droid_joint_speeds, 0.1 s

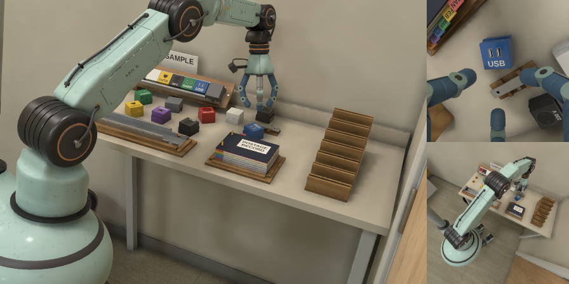R joints -4 44 51 -14 82 -35, 605 -16 101, -11 -23 -97, 74 64 -23, 53, tips 0 -35 147, 30 17 146, -30 17 147. Torso joints 190. Base. Camera -449 -803 698, 64 59 -49, 70 -71 7

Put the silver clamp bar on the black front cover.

[0.20, 0.33, -0.46, 0.59, -0.12, 0.17, 0.63, 0.000, 0.000, 0.000, 0.000, 0.000, 0.000, 0.000, 0.000, 0.000, 0.000, 0.000, 0.000, 0.00]
